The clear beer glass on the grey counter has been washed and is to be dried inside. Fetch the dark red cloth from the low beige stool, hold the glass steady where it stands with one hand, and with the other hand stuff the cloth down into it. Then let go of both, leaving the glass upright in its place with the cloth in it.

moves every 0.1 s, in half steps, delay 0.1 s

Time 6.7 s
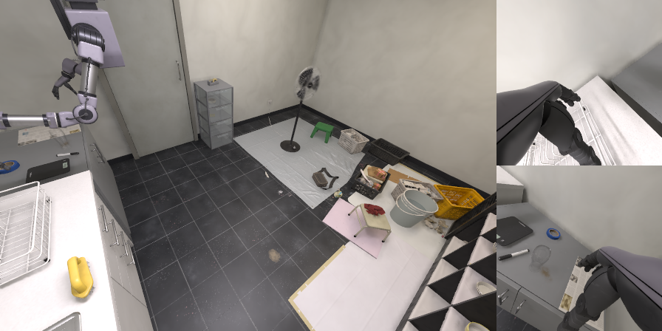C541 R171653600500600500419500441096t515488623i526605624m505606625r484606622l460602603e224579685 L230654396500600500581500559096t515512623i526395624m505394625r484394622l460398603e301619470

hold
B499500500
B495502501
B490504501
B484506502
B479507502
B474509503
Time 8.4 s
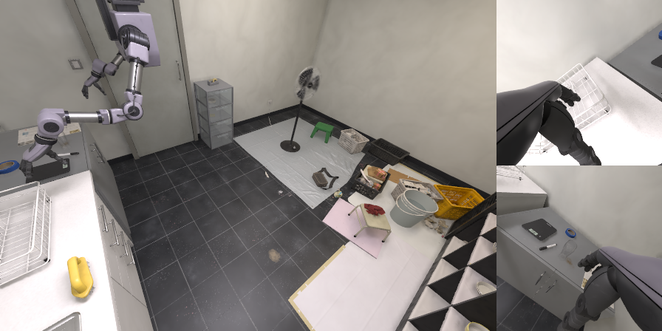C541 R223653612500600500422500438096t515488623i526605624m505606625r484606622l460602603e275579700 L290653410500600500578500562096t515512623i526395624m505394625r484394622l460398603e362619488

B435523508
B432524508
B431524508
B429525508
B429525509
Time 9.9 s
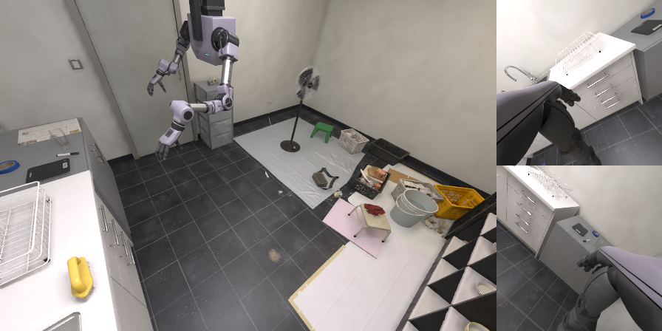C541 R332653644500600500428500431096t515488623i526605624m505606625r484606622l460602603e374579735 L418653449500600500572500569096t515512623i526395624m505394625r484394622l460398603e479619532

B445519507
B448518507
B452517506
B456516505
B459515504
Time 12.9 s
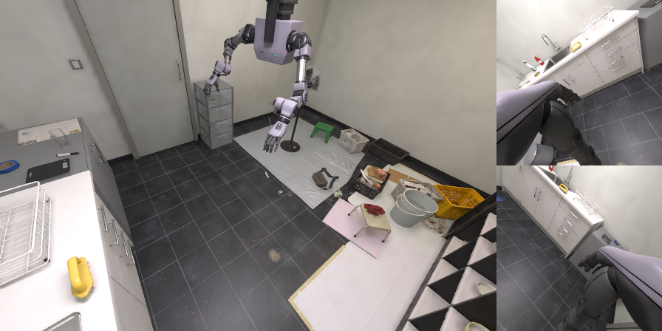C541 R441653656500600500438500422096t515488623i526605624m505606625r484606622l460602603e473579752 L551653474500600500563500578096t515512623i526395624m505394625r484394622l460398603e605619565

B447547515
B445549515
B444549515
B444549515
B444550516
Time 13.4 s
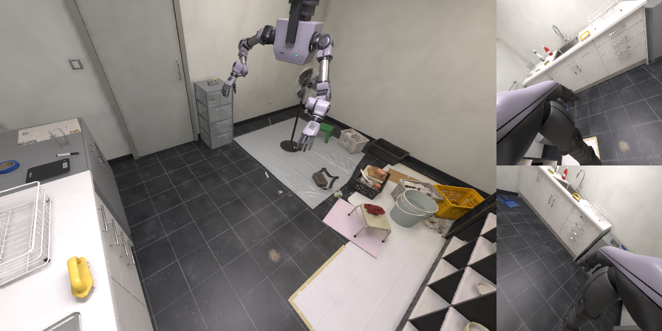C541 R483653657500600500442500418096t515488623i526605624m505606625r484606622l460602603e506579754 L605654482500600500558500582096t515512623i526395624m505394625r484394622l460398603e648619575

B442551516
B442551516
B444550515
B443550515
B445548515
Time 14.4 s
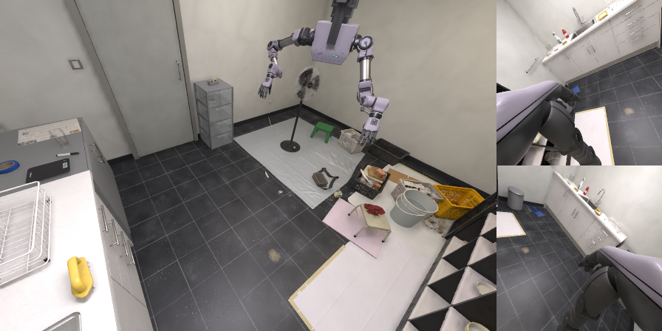C541 R560654664500600500452500412096t515488623i526605624m505606625r484606622l460602603e572579764 L700654504500600500548500588096t515512623i526395624m505394625r484394622l460398603e733619601

B454541512
B457538511
B460535511
B463533510
B466531509
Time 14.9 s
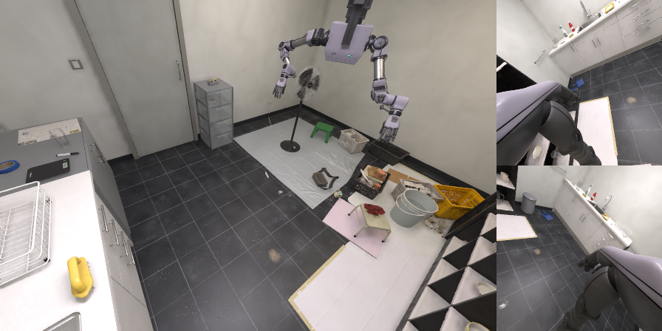C541 R589653669500600500456500410096t515488623i526605624m505606625r484606622l460602603e597579769 L736654515500600500545500589096t515512623i526395624m505394625r484394622l460398603e765619614

B469528509
B473524508
B476521507
B479518505
B483516505
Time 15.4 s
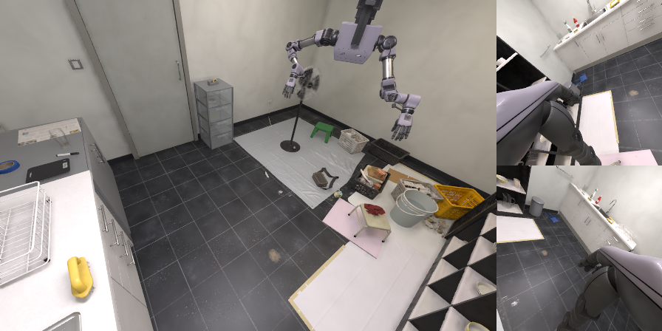C541 R607653673500600500458500409096t515488623i526605624m505606625r484606622l460602603e612579773 L758653523500600500542500591096t515512623i526395624m505394625r484394622l460398603e785619623

B487512504
B491509503
B494505501
hold
hold
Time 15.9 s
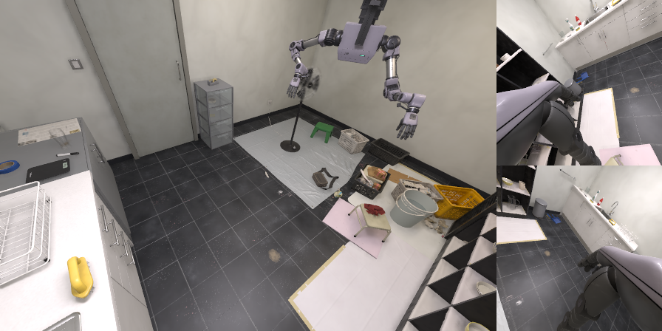C541 R613653675500600500459500409096t515488623i526605624m505606625r484606622l460602603e617579775 L765654526500600500541500591096t515512623i526395624m505394625r484394622l460398603e791619626

hold
hold
hold
B504503497
B513508493
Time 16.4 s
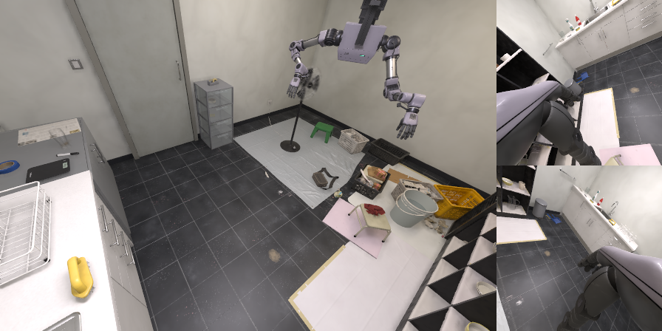C541 R613653674500600500458500409096t515488623i526605624m505606625r484606622l460602603e617579774 L764654525500600500542500591096t515512623i526395624m505394625r484394622l460398603e791619625

B520512489
B518511490
hold
hold
hold
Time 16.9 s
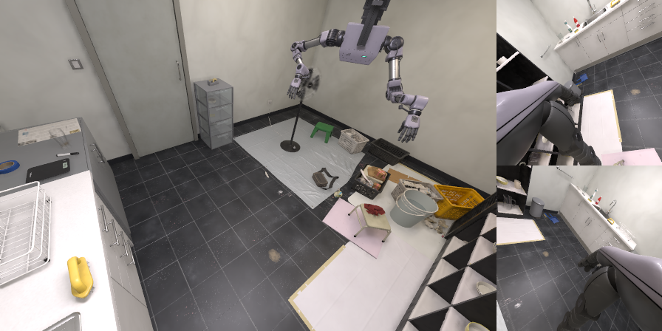C541 R613653670500600500456500410096t515488623i526605624m505606625r484606622l460602603e620579770 L761654517500600500544500590096t515512623i526395624m505394625r484394622l460398603e789619616

hold
hold
hold
R490502498500504500500 L510504502500498500500t500498501i500502501m500503500r500503500l500502501
R479506494498508498500 L524510503502494500500t500494501i499506501m500506500r501506500l501504502
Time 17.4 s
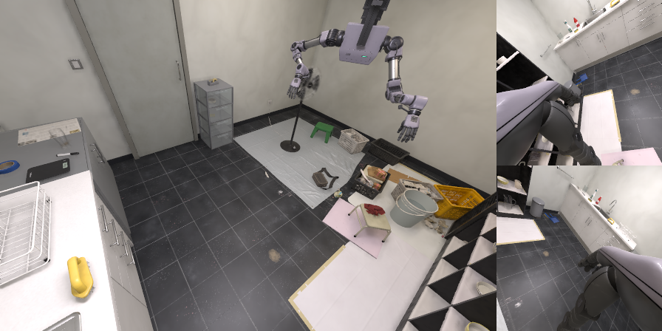C541 R612654670500600500456500410096t515488623i526605624m505606625r484606622l460602603e620579770 L762654517500600500543500590096t515512623i526395625m505394625r484394622l460398603e790619617

R466514487497516495500 L542518506502488500500t500491501i499509501m500509500r501509500l501507503
R455518481495522493500 L558524507502484500500t500490501i499510500m500511500r501510500l501507503
R453524472492526488500 L579532514504480499500t500489500i499510500m500511500r501511500
R448526463491528486500 L589532516504478499500t500489500i499510500m500511500r501511500l501505502
R456530453487528481500 L596532517504476499500t500489500i499511500m500511500r501511500l501506502
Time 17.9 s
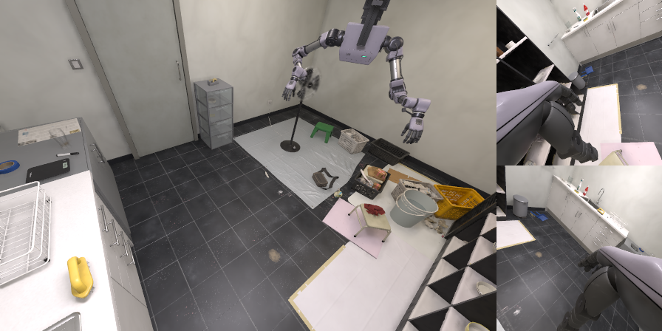C541 R601659664508599494439500421096t515488623i526605624m505606625r484606622l460602603e628596766 L778661520500600503529497596071t515496624i524410626m505410625r485410622l462407607e802618621

R469530443486526479500 L601528516502474498500t500489500i499510500m500511500r501511500l502508502
R483526433485520475500 L600524518502474500500t500491500i500503500m500502500r500505500l502509501
R495522424485516473500 L602518520500474498500t500501500m500501500r500501500l501503501
R505516415483512472500 L602512520500476498500t500501500i500502500m500502500r500501500l501503500
R514510411483508474500 L602508520500476498500t500497500m500502500r500502500l501503500
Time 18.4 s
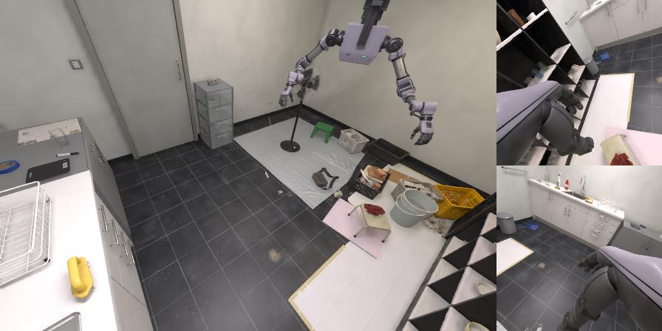C541 R598665645530593477427507432096t515488623i526605624m505606625r484606622l460602603e637616747 L805666525500600505506495600056t515488625i524418626m505418625r486418622l464416610e820613628

R520502410483504474500 L602502520498476500500t501480497i499510499m500505499
R526496409483502474500 L602498520496476499500t500499500i500501500m500501500l500501500
R530490410482500476500 L598490518496478499500t500503500m500501500l500501500
R534486411482498478500 L597486515498478500500
R536480411482496478500 L587482513498480500500
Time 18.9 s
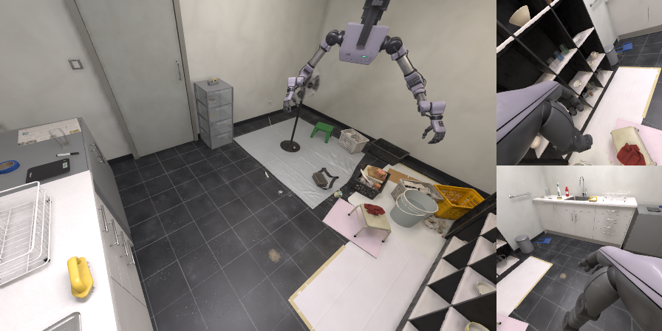C541 R607663617552577462429513431096t515488623i526605624m505606625r484606622l460602603e643626725 L835664530500600502483498598049t515485624i523421626m505421625r486420622l465420609e838600633

R537474416484494480500 L569482510496484499500
R539468418484492480500 L549486508496488499500
R541466418484492480500 L534490505498492500500
R542464423483492482500 L516494503500496500500
R544458423483490484500 L504498501
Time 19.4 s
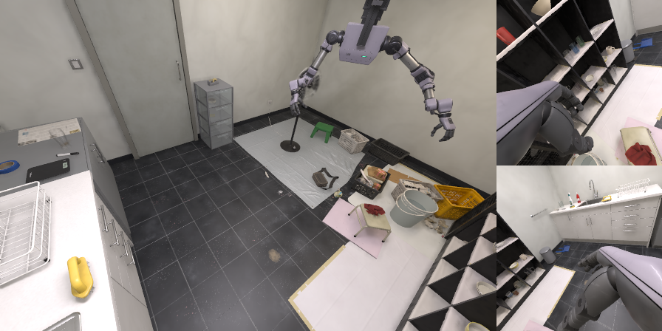C541 R619653596567560456437514423096t515488623i526605624m505606625r484606622l460602603e647628706 L844661532500600500475500597049t515485624i523421626m505421625r486420622l465420609e845591635

R545454425483488484500
R545450427483488484500
R544450433485490485500
R548448434484488487500
R549444436484488487500
